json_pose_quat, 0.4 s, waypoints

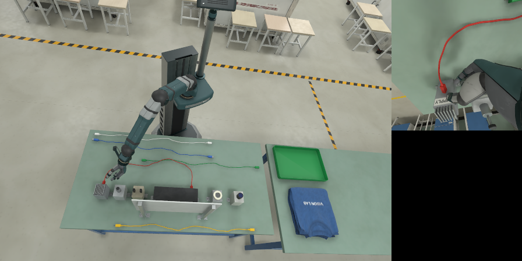R 389 -697 904, 19 -93 -32, 19 36 -91, 17, tips 15 24 124, 15 70 125, 7 43 74. Base. Camera 919 -593 2248, -39 35 -85, 48 87 14
{"arm": {"position": [0.389, -0.697, 0.904], "rotation": [0.136, 0.023, 0.813, -0.565], "gripper": 0.017, "thumb": [0.015, 0.024, 0.124], "index": [0.015, 0.070, 0.125], "middle": [0.007, 0.043, 0.074]}, "base": [0.000, 0.000, 0.000]}

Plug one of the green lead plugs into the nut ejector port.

{"arm": {"position": [0.381, -0.633, 0.931], "rotation": [0.143, 0.249, 0.802, -0.523], "thumb": [0.016, 0.024, 0.124], "index": [0.015, 0.069, 0.125]}}
